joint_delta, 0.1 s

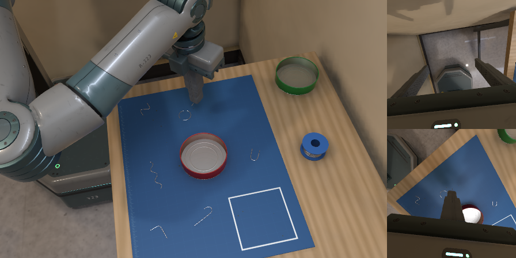R joints 32 78 -26 122 84 -98 -7, 447 -476 67, 4 3 -100, 70 -71 1, 0. L joints 97 6 -79 76 -86 103 -109, 638 -46 210, 0 0 -100, 0 -100 0, 128. Torso joints 626. Camera 385 -1010 734, 5 56 -83, 98 -19 -7

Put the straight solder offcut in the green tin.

R622390433415440431541500 L500501500501501500500500
